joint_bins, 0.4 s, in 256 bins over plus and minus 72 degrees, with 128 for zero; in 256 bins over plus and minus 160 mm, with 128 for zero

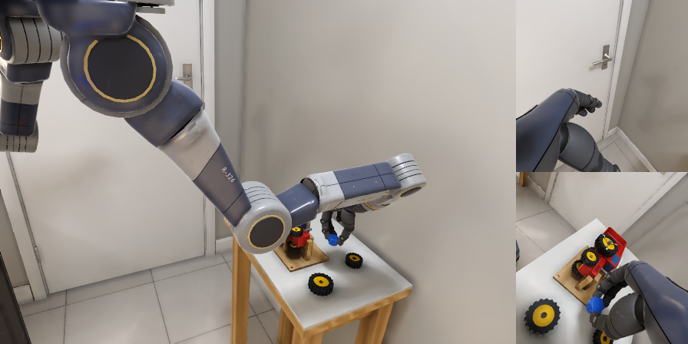R joints 18 41 3 52 35 -99 -98, 535 -256 112, -1 1 -100, 15 99 1, 14, tips 15 32 124, 24 63 126, 6 59 123, -10 43 56, -22 42 51. L joints 100 40 -21 132 68 -109 49, 307 420 435, 55 -35 -76, -58 -81 -5, 96, tips 15 12 123, 21 -106 124, 4 -106 125, -13 -107 122, -28 -104 102. Torso joints 607. Base. Camera -68 -589 579, 64 64 -42, 73 -69 5

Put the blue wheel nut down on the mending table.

138 126 133 122 125 141 130 0 128 128 128 128 129 128 128 128 128 128 128 128 128 128 128 128 128 128 128 128 128 128 255 128 128 128 128 128 128 128 128 128 128 128 128 128 128 128 128 128 128 128
